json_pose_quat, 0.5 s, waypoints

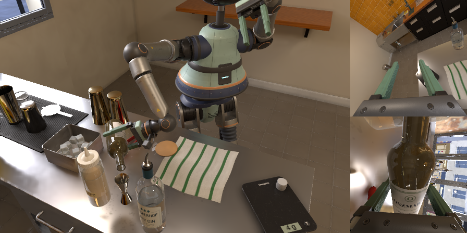R 381 -590 115, -26 -89 -37, -20 -32 93, 76. L 549 -147 530, 84 -27 -47, -52 -65 -56, 52. Camera 1181 -593 821, -75 24 -61, 32 95 -2
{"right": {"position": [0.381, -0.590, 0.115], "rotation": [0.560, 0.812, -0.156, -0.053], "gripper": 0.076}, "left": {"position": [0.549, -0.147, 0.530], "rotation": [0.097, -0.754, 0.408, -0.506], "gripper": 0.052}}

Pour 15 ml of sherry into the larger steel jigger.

{"right": {"position": [0.381, -0.589, 0.118], "rotation": [0.560, 0.812, -0.155, -0.054], "gripper": 0.066}, "left": {"position": [0.549, -0.146, 0.531]}}
